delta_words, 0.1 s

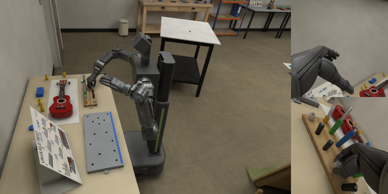R -360 982 1449, 1 100 0, -70 0 -72, 13, tips 12 26 104, 21 51 106, 5 52 105, -8 34 54, -18 33 48. L -144 610 948, -65 53 55, 66 75 6, 81, tips 13 10 103, 18 -89 104, 3 -90 105, -11 -90 102, -24 -88 86. Base. Camera 1844, 5 58 81, 100 -9 0

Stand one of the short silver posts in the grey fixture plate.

R up 32 tipaway 0 close 13t502515495i498491497m500494497r500500499l501500498 L right 0 tipaway 0
